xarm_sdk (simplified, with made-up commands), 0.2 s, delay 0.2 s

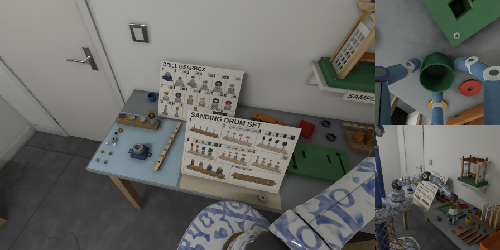R 394 -502 32, 0 -1 -100, 39 -92 1, 59, tips 0 -37 146, 33 19 146, -33 19 146. Base. Camera 14 166 780, 61 13 -78, 20 -98 0
arm.set_servo_cartesian([394.2, -502.1, 32.3, 179.4, 0.0, 22.7])
arm.set_gripper_position(353)
arm.move_thumb(0.0, -37.2, 146.5)
arm.move_index(32.8, 18.8, 146.3)
arm.move_middle(-32.6, 18.8, 146.2)
base.move(0.0, 0.0, 0.0)

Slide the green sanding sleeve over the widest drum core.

arm.set_gripper_position(207)
arm.move_thumb(0.0, -22.7, 144.0)
arm.move_index(17.4, 10.4, 142.6)
arm.move_middle(-17.5, 10.4, 142.5)
